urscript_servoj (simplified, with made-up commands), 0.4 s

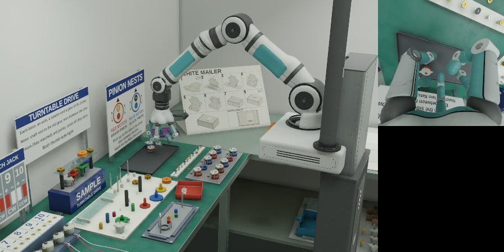R joints -2 45 89 1 47 -58, 656 24 78, -1 1 -100, 51 86 0, 41, tips 0 -28 147, 26 -8 109, 17 23 147, -17 23 146, -26 -8 109. Torso joints 671. Camera -348 1736 885, 43 -83 -35, -89 -46 0
servoj([-0.0349, 0.7826, 1.5482, 0.0132, 0.8176, -1.0110])
rq_move(189)
set_thumb([0.000, -0.028, 0.147])
set_index([0.026, -0.008, 0.109])
set_middle([0.017, 0.023, 0.147])
set_ring([-0.017, 0.023, 0.146])
set_little([-0.026, -0.008, 0.109])
set_torso([0.671])

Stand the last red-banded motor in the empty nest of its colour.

servoj([-0.0042, 0.9502, 1.2587, 0.0011, 0.9290, -0.5158])
set_thumb([0.000, -0.029, 0.146])
set_middle([0.017, 0.022, 0.146])
